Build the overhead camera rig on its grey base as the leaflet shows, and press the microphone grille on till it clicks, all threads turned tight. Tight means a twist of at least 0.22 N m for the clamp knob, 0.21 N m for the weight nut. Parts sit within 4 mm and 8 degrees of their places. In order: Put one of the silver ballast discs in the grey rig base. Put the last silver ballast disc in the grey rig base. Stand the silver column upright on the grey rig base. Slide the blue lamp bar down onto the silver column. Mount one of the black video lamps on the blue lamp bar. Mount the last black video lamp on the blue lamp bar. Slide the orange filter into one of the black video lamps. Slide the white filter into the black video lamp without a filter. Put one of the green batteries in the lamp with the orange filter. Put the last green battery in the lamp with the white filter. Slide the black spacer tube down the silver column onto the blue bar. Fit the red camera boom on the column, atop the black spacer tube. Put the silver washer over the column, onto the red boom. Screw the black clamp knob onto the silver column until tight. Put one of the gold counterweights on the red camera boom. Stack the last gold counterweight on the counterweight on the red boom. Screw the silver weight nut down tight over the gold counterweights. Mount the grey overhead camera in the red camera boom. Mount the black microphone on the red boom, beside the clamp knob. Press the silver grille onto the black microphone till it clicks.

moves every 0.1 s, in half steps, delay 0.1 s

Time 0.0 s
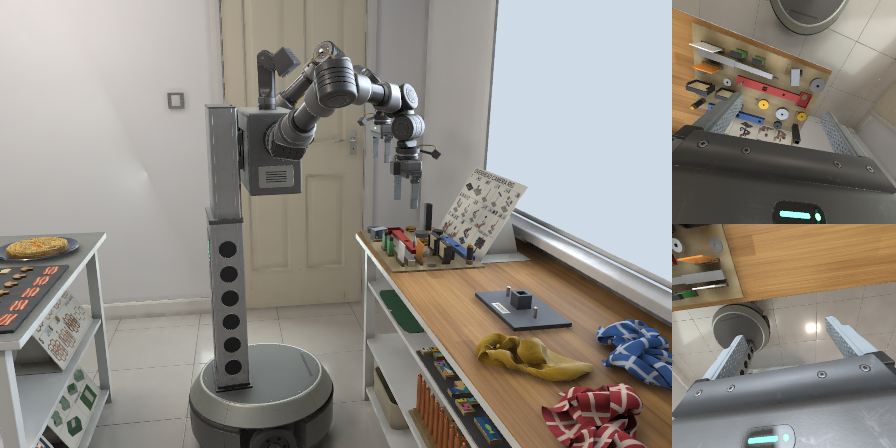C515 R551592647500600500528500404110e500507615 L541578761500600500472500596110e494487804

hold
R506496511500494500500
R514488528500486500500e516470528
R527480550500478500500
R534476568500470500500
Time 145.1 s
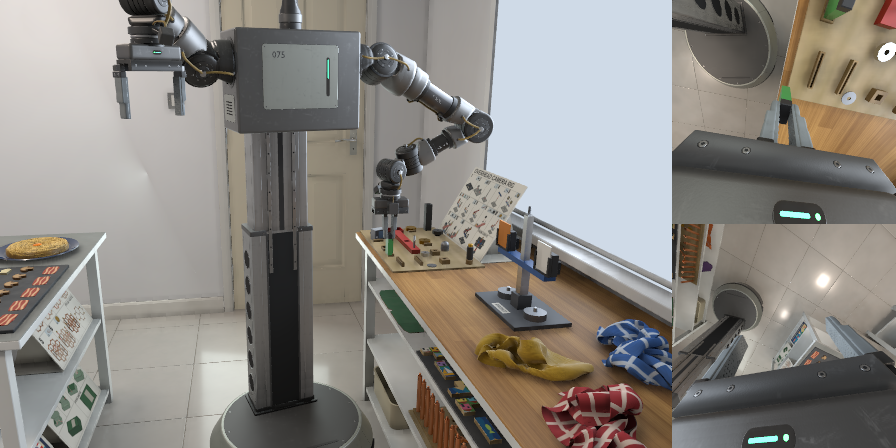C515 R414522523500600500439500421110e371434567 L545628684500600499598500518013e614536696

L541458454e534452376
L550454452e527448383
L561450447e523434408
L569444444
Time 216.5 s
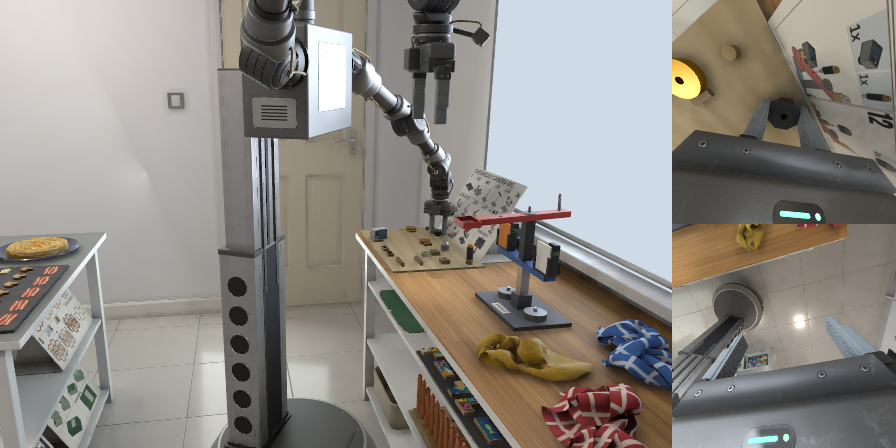C515 R542521505500600500518500402110e481433504 L601655786500600500585500447038e564541754

L498454490
L496430472
L492422447
L489418426
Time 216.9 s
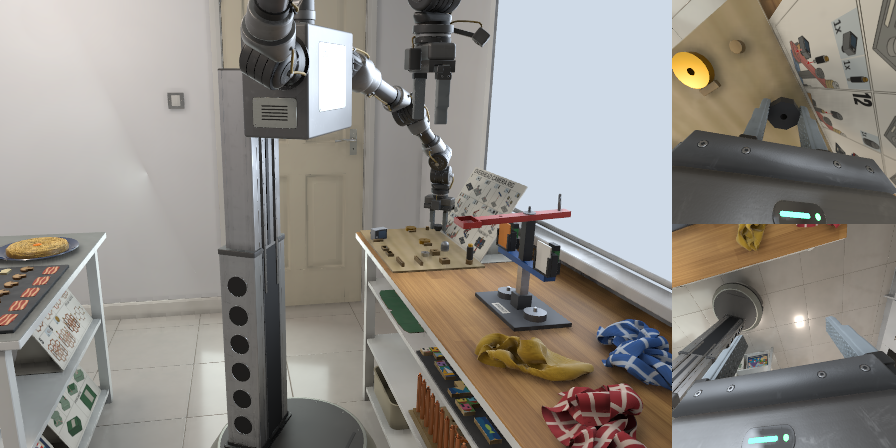C515 R542521506500600500518500402110e481433504 L601646782500600501585500447038e564524765

L490418414
L493424406
L495430403
L496432399
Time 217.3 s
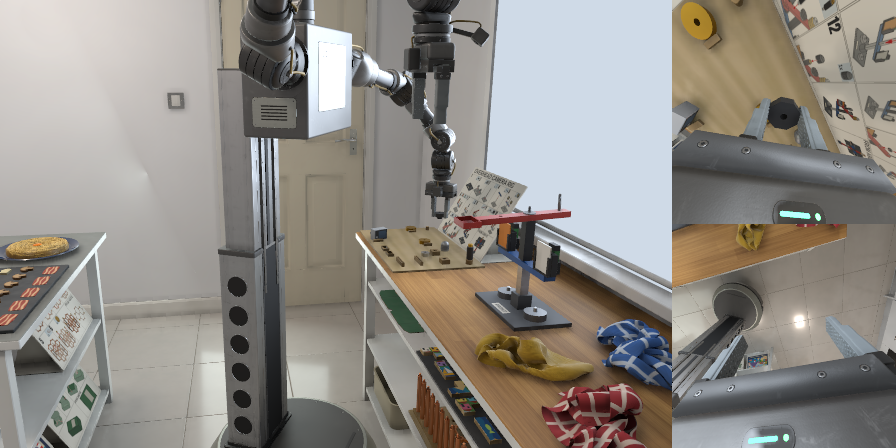C515 R542521505500600500518500402110e481433504 L599631767500600501585500447038e561513771

L498436400499498502500
L502440397499492502500e520478489
L503440393499484502500e530480480
L505444394500480500500
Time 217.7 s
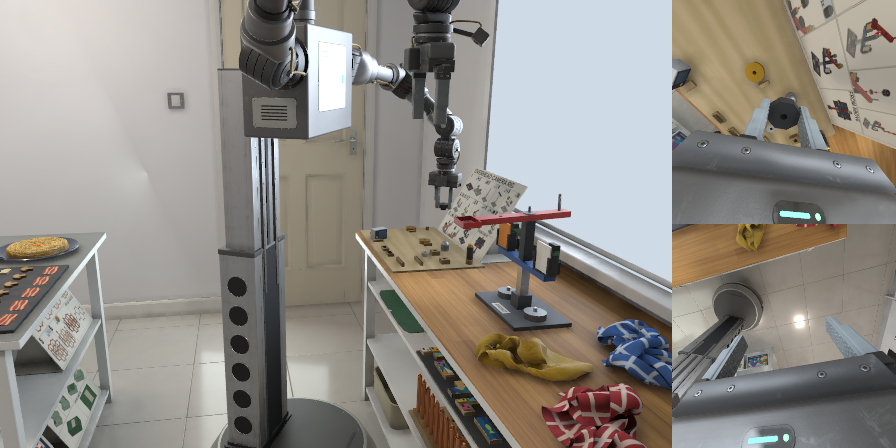C515 R542521506500600500518500402110e481433504 L599617744500600500587500450038e563506771

L506446392500476500500
L508450391499474502500
L510450392499474502500
L514452389499472502500
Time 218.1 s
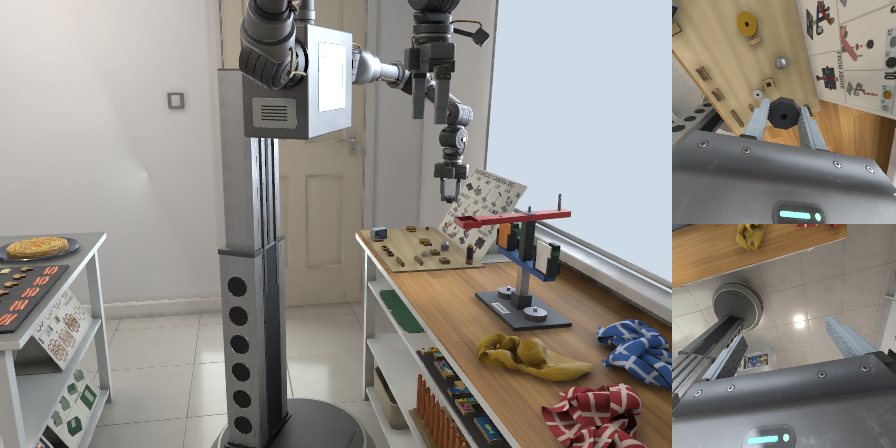C515 R542521505500600500518500402110e481433504 L600606723500600500594500466038e571504763

L514454389500470500500e561488430
L514456387500470500500
L516458388500470500500
L518462388499468502500e557482411
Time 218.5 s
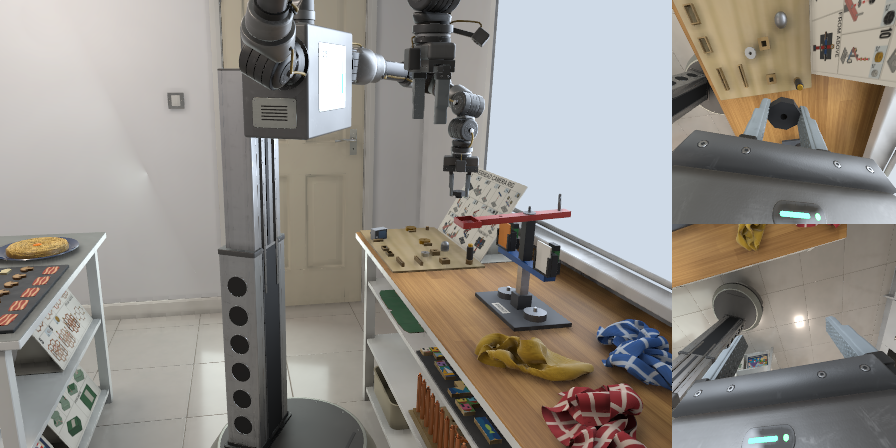C515 R542521505500600500518500402110e481433504 L603598703500600500599500483038e581503753

L521462387499466502500e556466402
L523466388500468500500e553456394
L524468389500470500500e544464395
L528468386500468500500e536470392
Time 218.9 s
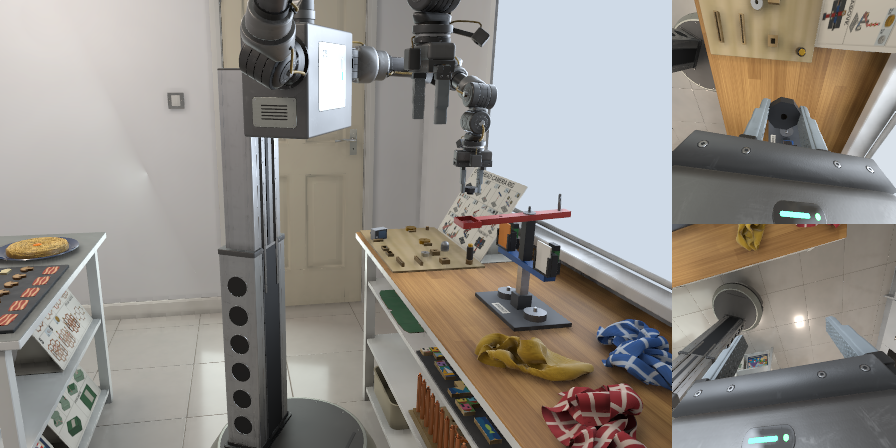C515 R542522505500600500518500402110e481434504 L607590678500600500600500508038e594495728

L530470387500468500500e529470389
L532474388500470500500e522472386
L535474389500472500500e513474384
L536478387500472500500e507476384
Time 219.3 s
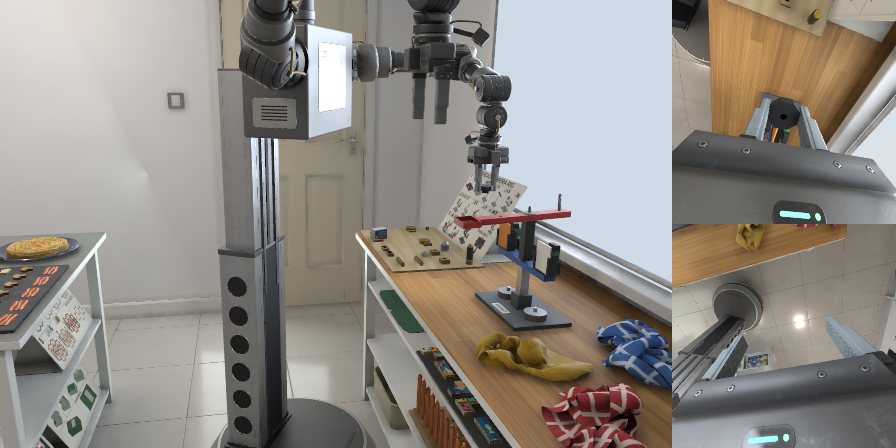C515 R542522505500600500518500402110e481433504 L613584658499600500596500527038e598491711

L537482390499474497500e498486380
L542484388499474497500
L543486390500476500500
L546490395500480500500
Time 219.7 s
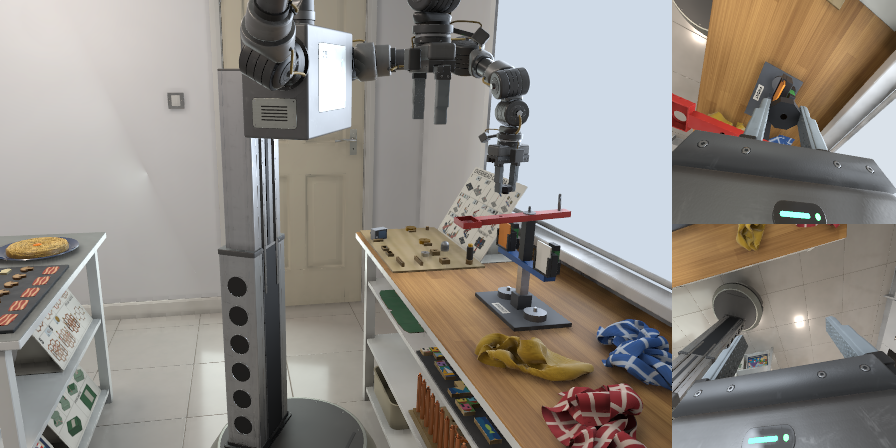C515 R542522505500600500518500402110e481434504 L622580632499600500588500547038e597488680

L546494400501486498500
L540498419499492497500
L529500441
L521502465
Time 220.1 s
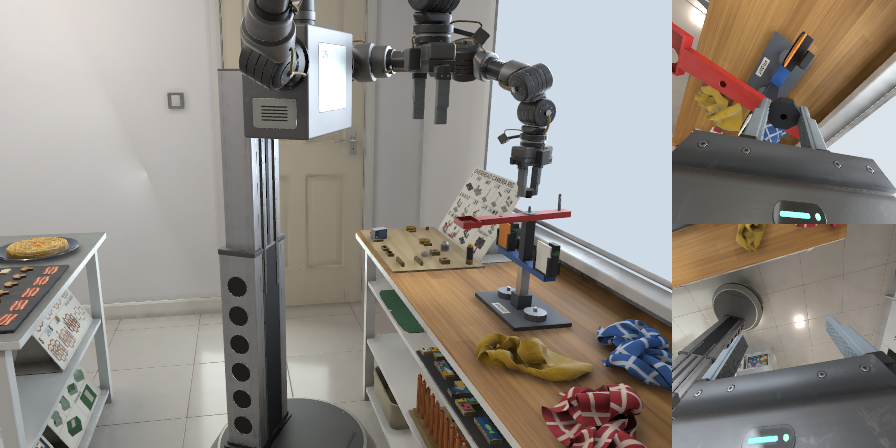C515 R542522505500600500518500402110e481434504 L630579614499600500584501555038e589493655

L514500482
L508498492
hold
hold
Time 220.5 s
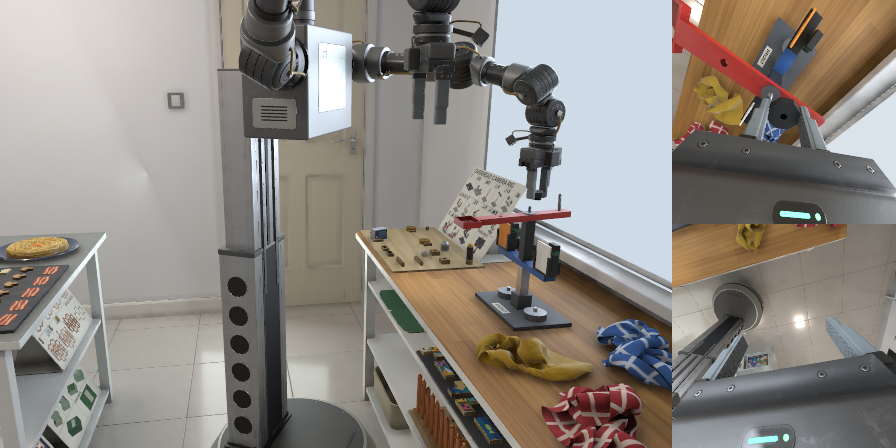C515 R542521505500600500518500402110e481434504 L632579610500600500584500554038e585495648

hold
L487502495
L475504487
L473506487
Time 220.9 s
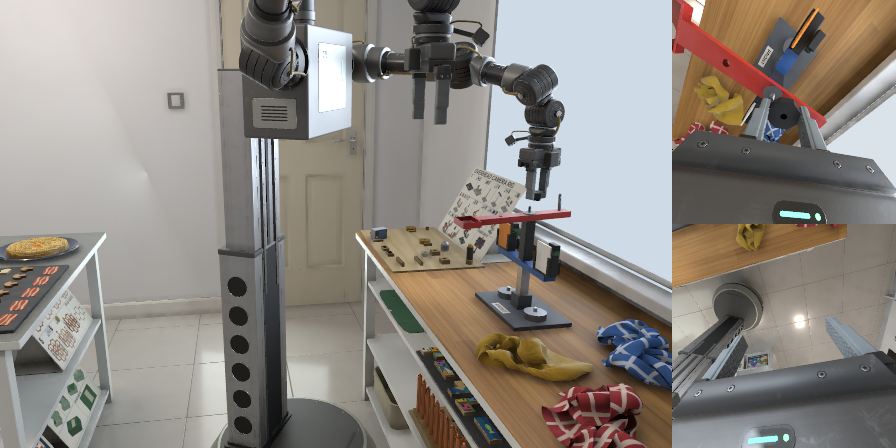C515 R542522505500600500518500402110e481434504 L631579609500600500584500554038e585495649

L479510489502500501500
L487512495
L494510498
L500508500
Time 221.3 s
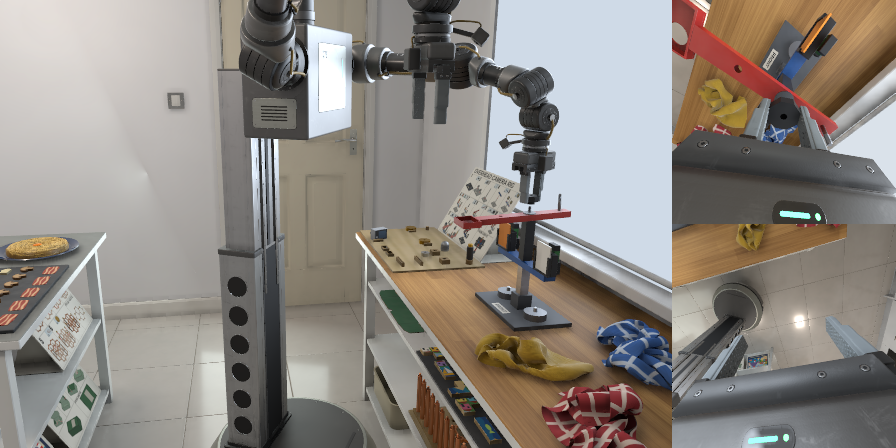C515 R542522505500600500518500402110e481434504 L627581607500600501584500554038e585496649

L502508501
L500514500
L500518500
hold
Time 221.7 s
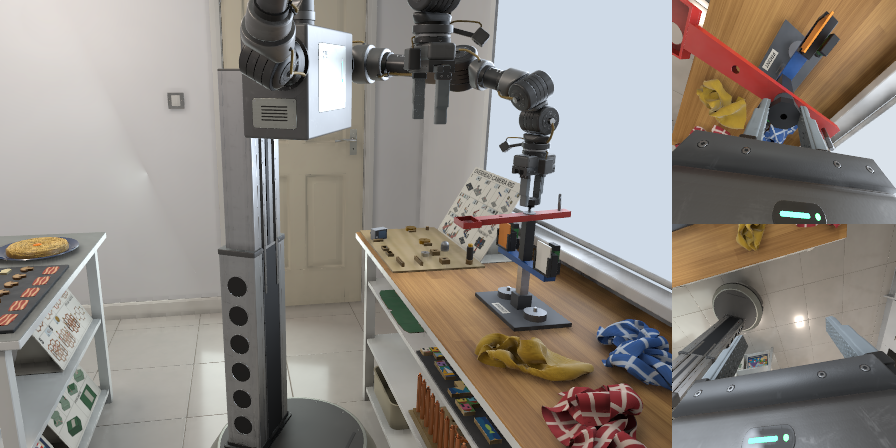C515 R542522505500600500518500402110e481434504 L627584607499600501584500554038e585497648

L500504500
hold
hold
L499506502
L499514502
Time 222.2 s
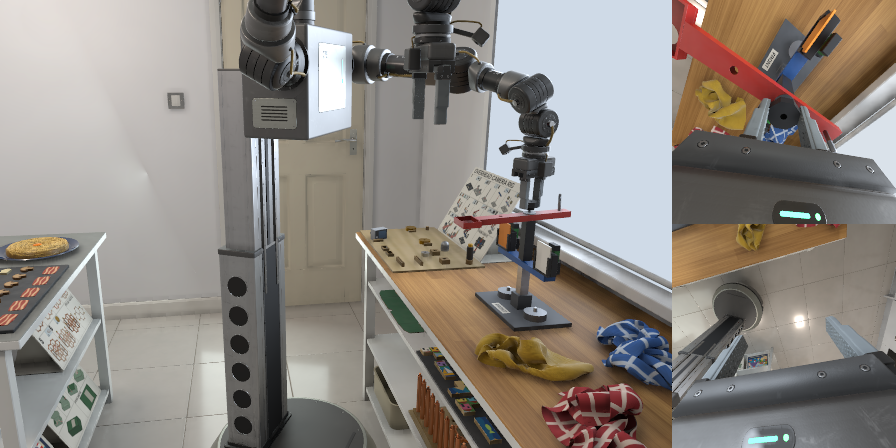C515 R542522505500600500518500402110e481434504 L627585607500600501584500554038e585498648

hold
hold
hold
hold
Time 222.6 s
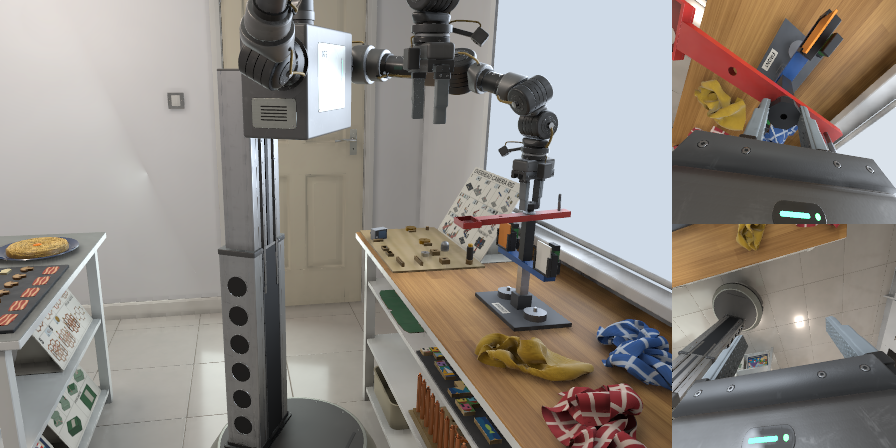C515 R542521505500600500518500402110e481434504 L627586607500600500584500554038e584499648

hold
L500506500500544500500
L500506500500586500500
L500506500500608500500
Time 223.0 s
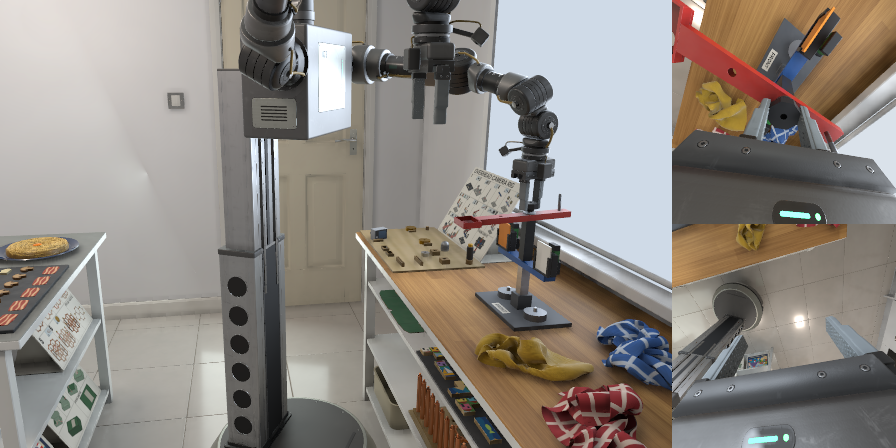C515 R542521505500600500518500402110e481434504 L627586607500600501593500538038e585498648

L500506500499612502500
L500506500499614502500e501492503
L497506501499614502500e500502504
L497506501499612502500
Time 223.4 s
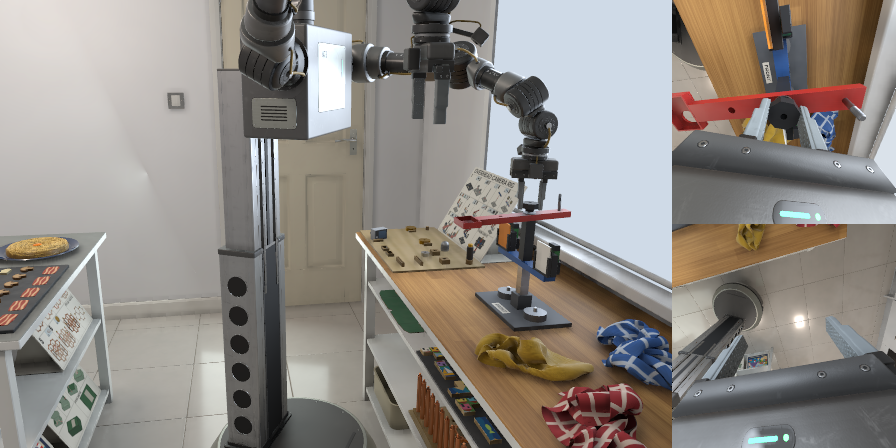C515 R542521505500600500518500402110e481433504 L627586607500600501593500463038e585495649

L497506501499610502500e501502503
L497506501499612502500
L497506501501612503500e498506495
L497506501501612503500e498510495
